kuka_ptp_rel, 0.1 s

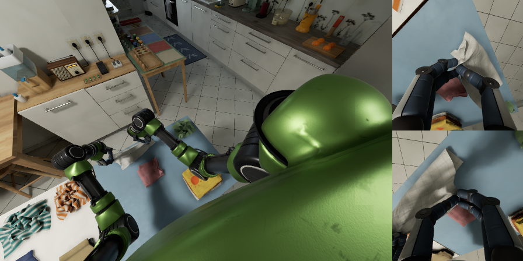R joints -21 17 101 22 -84 148, 556 6 952, 0 0 -100, -54 -84 0, 0, tips 0 -6 143, 12 7 145, -12 8 145. L joints 4 11 109 26 -88 144, 563 203 954, 1 0 -100, 77 -63 1, 0, tips 0 5 143, 12 -7 145, -12 -4 144. Torso joints 658. Base. Camera 90 -39 1649, 43 -31 -85, -58 -82 0

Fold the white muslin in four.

R: PTP_REL {A1 -0.25, A2 0.52, A3 0.78, A4 -0.16, A5 -1.12, A6 0.69}
L: PTP_REL {A1 0.42, A2 0.47, A3 0.88, A4 0.18, A5 -1.24, A6 0.66}
